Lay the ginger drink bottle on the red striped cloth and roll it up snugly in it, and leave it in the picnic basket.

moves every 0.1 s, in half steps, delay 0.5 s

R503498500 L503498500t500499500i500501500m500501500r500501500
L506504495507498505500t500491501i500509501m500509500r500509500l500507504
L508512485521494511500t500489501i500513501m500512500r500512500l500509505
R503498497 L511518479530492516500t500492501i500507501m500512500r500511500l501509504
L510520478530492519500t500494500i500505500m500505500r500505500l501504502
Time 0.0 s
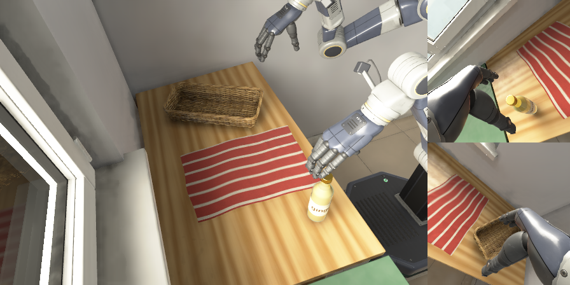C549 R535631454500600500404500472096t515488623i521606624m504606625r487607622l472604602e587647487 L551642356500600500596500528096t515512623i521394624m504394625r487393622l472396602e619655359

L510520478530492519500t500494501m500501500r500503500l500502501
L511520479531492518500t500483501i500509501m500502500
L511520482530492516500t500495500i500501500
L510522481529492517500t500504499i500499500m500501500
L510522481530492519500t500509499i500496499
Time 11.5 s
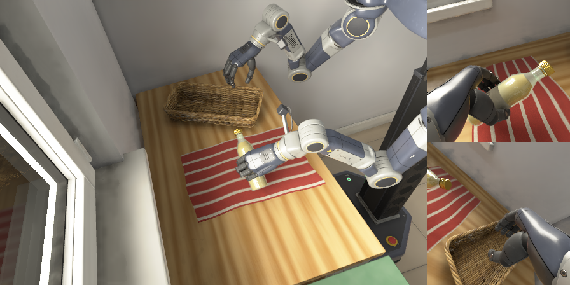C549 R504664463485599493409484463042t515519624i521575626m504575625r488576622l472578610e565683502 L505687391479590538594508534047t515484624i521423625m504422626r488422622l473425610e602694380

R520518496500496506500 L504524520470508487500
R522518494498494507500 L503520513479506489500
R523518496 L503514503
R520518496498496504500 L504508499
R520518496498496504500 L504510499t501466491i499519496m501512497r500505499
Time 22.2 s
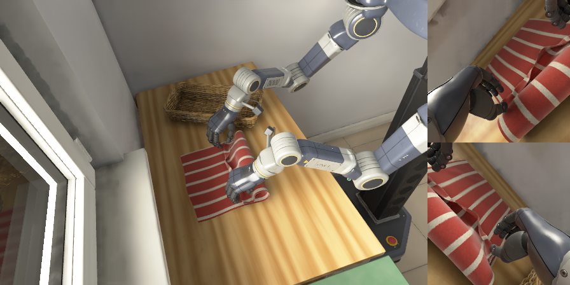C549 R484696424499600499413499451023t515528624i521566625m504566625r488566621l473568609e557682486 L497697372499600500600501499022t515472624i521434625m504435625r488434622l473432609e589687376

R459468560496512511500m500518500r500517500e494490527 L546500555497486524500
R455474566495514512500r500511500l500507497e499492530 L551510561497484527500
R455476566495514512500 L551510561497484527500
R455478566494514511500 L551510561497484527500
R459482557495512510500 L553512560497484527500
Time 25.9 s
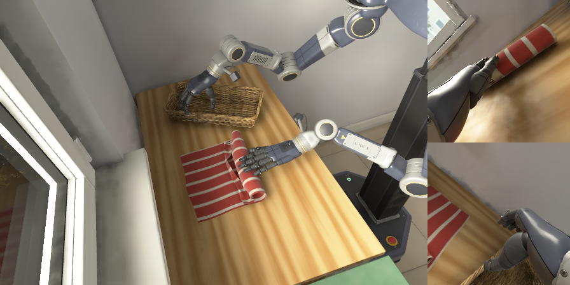C549 R465675447483598494407483468084t515497624i521596625m504597625r487597622l473594607e551674493 L516709400456589489586545522030t554396575i527355596m504347602r482354597l460377585e627698374

L418506476t500501503r499500500
L419506478i500500499
L421506476t500502503i500501500
L421504476t500501502
L421506476t500501501
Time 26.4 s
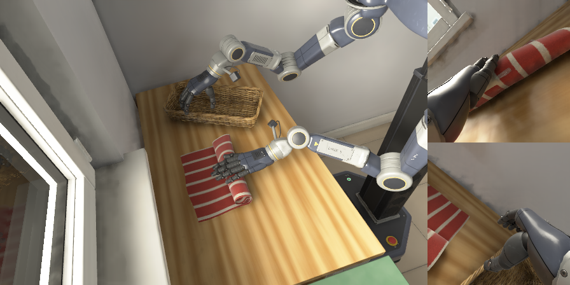C549 R465675447483598494407483468084t515497624i521596625m504597625r487597622l473594607e551674493 L493709394456589489586545522029t556395572i527357596m504347602r483355598l460377585e610696379

L435506480
L454504484
L479494492t501500499
L500482497t501499499
L532472506
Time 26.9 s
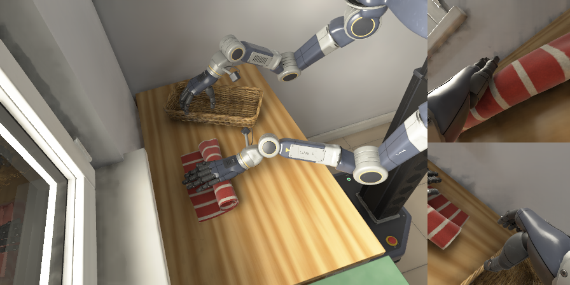C549 R465675447483598494407483468084t515497624i521596625m504597625r487597622l473594607e551674493 L470708389457590489587544523030t555397576i527357597m504347602r482355598l460377585e591688382

L570470516
L592482523
L599496525
L599504525
L596506525
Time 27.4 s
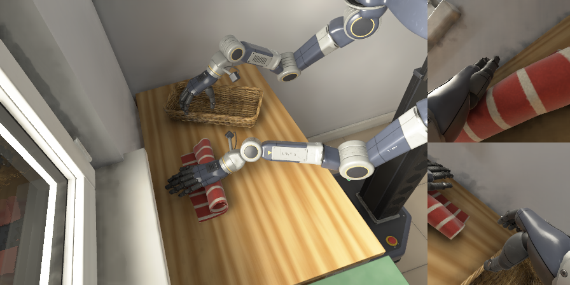C549 R465675447484598494407483468084t515497624i521596625m504597625r487597622l473594607e551674494 L459707386457590489587544523030t556397575i527357597m504347602r482355598l460377585e581682382

L568504517
L531502508
L507500502
hold
hold
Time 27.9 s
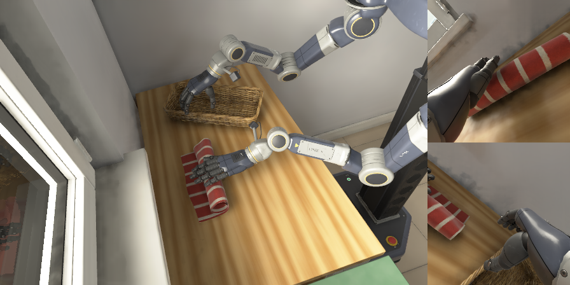C549 R465675447484598494407483468084t515497624i521596625m504597625r487597622l473594607e551674494 L482704391456589489586545522030t556396575i527357597m504347602r482355598l460377585e600692381

hold
L510516502
L513532502
L495526497
L472508490i500500501
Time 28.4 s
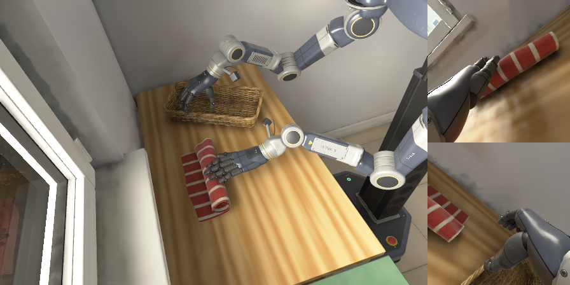C549 R465675447484598494407483468084t515497624i521596625m504597625r487597622l473594607e551674493 L490705394457589489587545522030t556396575i527357597m504347602r482355598l460377585e607695380

L450504485r501501501
L433502481r501501502
L426502477i500502502
L424502477
L425502478r500501500l501502502
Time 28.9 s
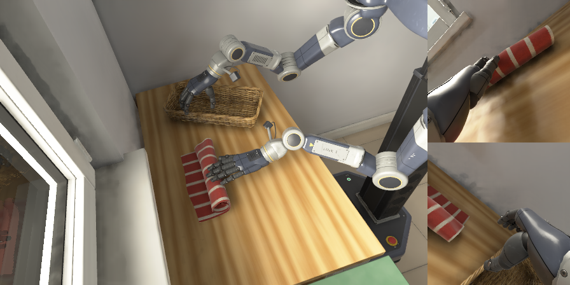C549 R465675447483598494407483468084t515497624i521596625m504597625r487597622l473594607e551674494 L491709394456589489586545522030t556396575i527356595m504347602r482354596l460377585e608695380

L426504477t499501502i500499499l500501501
L428504475
L432504477r500501500l500499499
L447504482t499501502r499497496
L465502488
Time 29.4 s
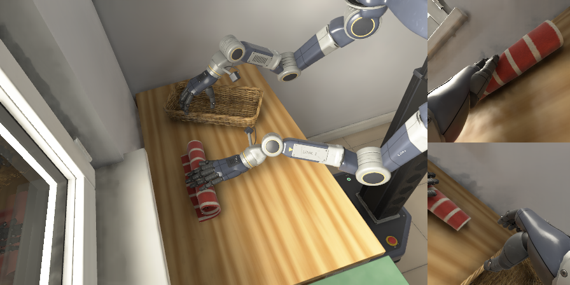C549 R465675447483598494407483468084t515497624i521596625m504597625r487597622l473594607e551674494 L473709389456589489586545522028t556395573i527357598m504347602r483355598l460377585e593689381

L485492492
L506478495
L539456495t500500501r500497496
R502498493 L568444493t501500500r500501500
R495500461 L587454474r500497496
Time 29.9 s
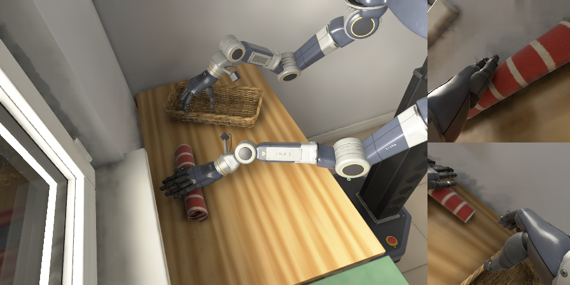C549 R465675447483598494407483468084t515497624i521596625m504597625r487597622l473594607e551674494 L453708385456589489587545522029t555396574i527356597m504347602r483359603l460377585e576677382

R485504425 L592470456t500499499
R479506409 L593482445
R479506409 L592484444t500500499
R480506411 L591482446
R482506412 L591480446t501500500
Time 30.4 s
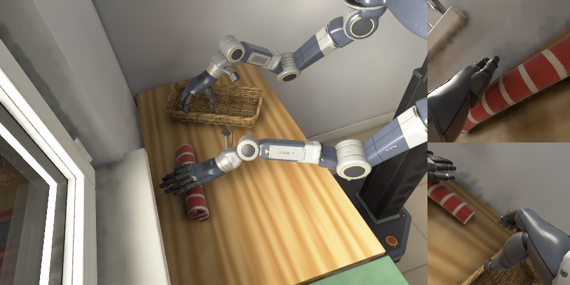C549 R465675447484598494407483468084t515497624i521596625m504597625r487597622l473594607e551674493 L458701383457589489587545522030t555397576i527356597m504347602r483359602l460377585e581681381

R480504414e475466450 L593480445t498499500
R479506412e475462447 L593482445t499499500r500501500
R479506412 L591482446t501500500r500497496
R482506412 L584484450t501500500
R487510413 L553488469
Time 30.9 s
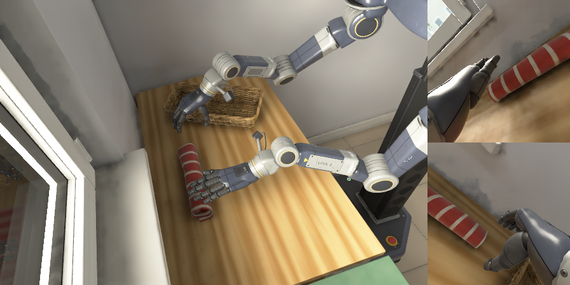C549 R459677425484599495407483467084t515497624i521596625m504597625r487597622l473594607e543669481 L483695370456589489586545522030t557397574i527356597m504347602r483358601l460377585e600693376

R496518413 L520494490
R507526417 L504498499t501500500
R515530426 Lt499500500
R514520456
Lt499500500
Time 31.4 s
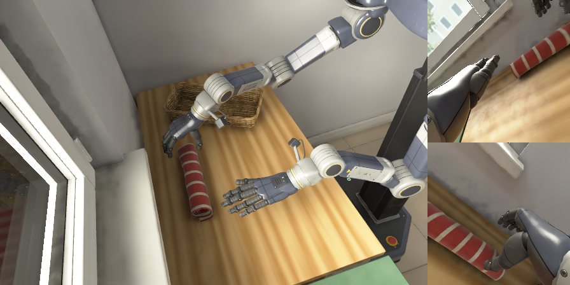C549 R453679401484599495407483467084t515497624i521596625m504597625r487597622l473594607e537659466 L507690356456589489586545522030t557396574i527356597m504347602r483359602l460377585e618698373

hold
Lt498499500
Lt499499500
hold
R501498502
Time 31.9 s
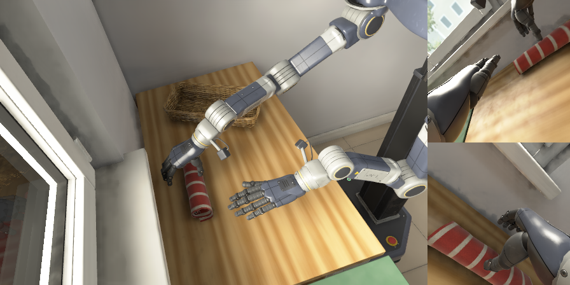C549 R454685381484599495407483467084t515497624i521596625m504597625r487597622l473594607e538653450 L509690354457589489587545522030t557397574i527356597m504347602r483358601l460377585e619698373

hold
Lt501501500
hold
Lt499500500
Lt499500500
R512510514
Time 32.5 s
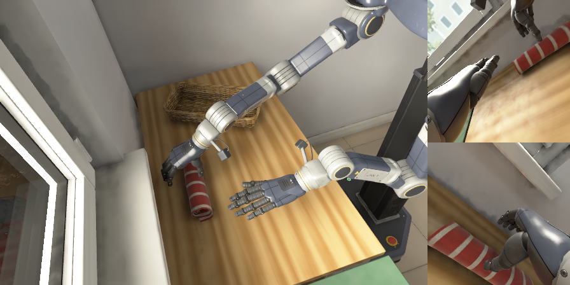C549 R454685381484598495407483468084t515497624i521596625m504597625r487597622l473594607e539653451 L509690354457589489587545522029t556396574i527356597m504347602r483358601l460377585e619698373

R529530533500504500500 Lr500501500
R533548538 Lr499497496
R520558523
R507556508t500504500i500497500m500499500r500497500l499501500
R503542500t501512501i500493501m500497500
